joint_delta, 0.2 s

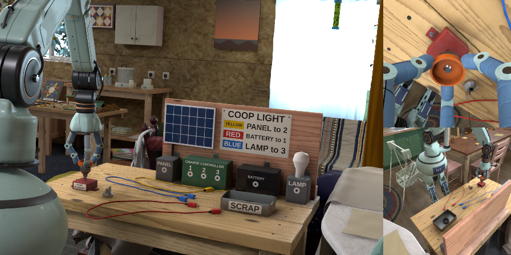R joints -22 40 99 -5 35 100, 463 195 87, 0 -1 -100, 29 -96 1, 38, tips 0 -27 146, 24 14 146, -23 14 146. Torso joints 291. Base. Camera -693 -761 431, 88 45 -15, 47 -88 6

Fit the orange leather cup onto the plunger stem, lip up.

R500505500500494500486t500508497i490494496m510494496 B500500500
